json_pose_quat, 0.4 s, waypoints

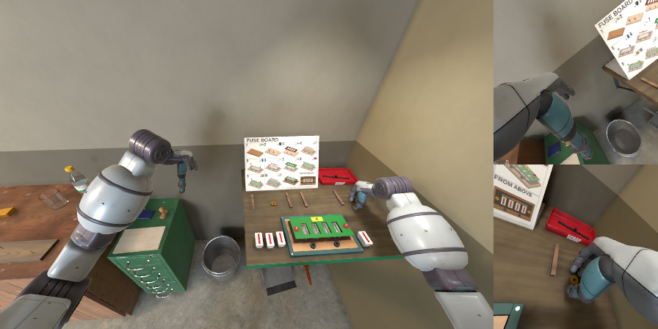R 724 -497 29, -1 -1 -100, 98 -21 0, 30, tips 22 33 153, 34 83 154, 9 83 154. L 649 299 210, 0 0 -100, -100 0 0, 119, tips 21 13 152, 30 -130 154, 6 -130 154. Base. Camera 141 7 683, 79 6 -61, 8 -100 0
{"right": {"position": [0.724, -0.497, 0.029], "rotation": [0.000, 0.779, 0.627, -0.004], "gripper": 0.030, "thumb": [0.022, 0.033, 0.153], "index": [0.034, 0.083, 0.154], "middle": [0.009, 0.083, 0.154]}, "left": {"position": [0.649, 0.299, 0.210], "rotation": [0.000, -0.707, 0.707, 0.000], "gripper": 0.119, "thumb": [0.021, 0.013, 0.152], "index": [0.030, -0.130, 0.154], "middle": [0.006, -0.130, 0.154]}, "base": [0.000, 0.000, 0.000]}

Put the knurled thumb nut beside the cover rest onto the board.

{"right": {"position": [0.725, -0.497, 0.022], "rotation": [0.001, 0.779, 0.627, -0.004], "thumb": [0.022, 0.034, 0.153]}, "left": {"position": [0.649, 0.298, 0.210]}}
